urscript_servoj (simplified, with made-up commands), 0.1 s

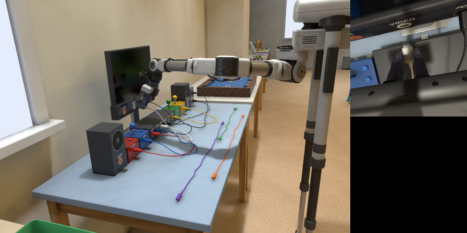R joints -52 98 94 76 -88 -66 -27, 927 142 158, 42 0 -91, 1 -100 0, 19. Torso joints 592. Base. Camera 301 1341 500, 34 -89 -29, -94 -34 -6
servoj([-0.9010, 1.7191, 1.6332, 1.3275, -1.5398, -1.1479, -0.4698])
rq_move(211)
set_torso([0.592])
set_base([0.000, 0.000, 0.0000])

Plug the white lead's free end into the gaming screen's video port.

servoj([-0.8938, 1.7183, 1.6371, 1.3117, -1.5389, -1.1411, -0.4551])
rq_move(255)
set_base([0.000, 0.000, -0.0001])
